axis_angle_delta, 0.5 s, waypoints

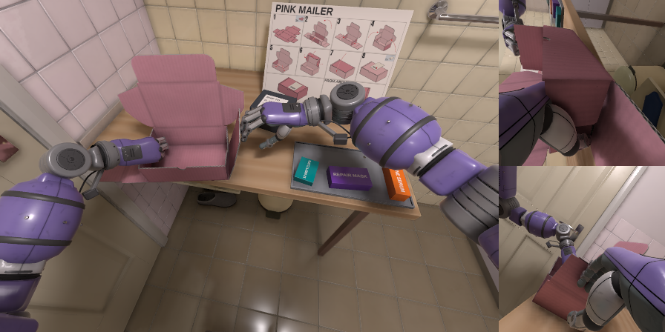R 530 39 914, -6 57 -82, -9 81 57, 40, tips 15 19 124, 21 75 126, 4 74 125, -13 75 121. L 531 324 839, 75 18 -63, -23 97 -1, 0, tips 14 -37 123, 21 -50 124, 4 -51 125, -12 -53 121. Base. Head 7 53. Camera 165 8 1286, 60 7 -79, 12 -99 0

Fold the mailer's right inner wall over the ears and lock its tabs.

right position: -1.0 8.0 -1.3; rotation: -0.91 -0.10 0.40 5.9; gripper: 4.0; thumb: 0.0 0.0 0.0; index: 0.0 0.0 0.0; middle: 0.0 0.1 0.0; ring: 0.0 0.0 0.0
left position: -0.2 0.0 -1.5; rotation: 0.21 -0.79 -0.58 0.5; thumb: 0.2 -1.0 -0.3; index: 0.0 0.3 -0.1; middle: 0.1 0.3 -0.2; ring: 0.0 0.0 0.0
base: 0.0 0.0 0.0
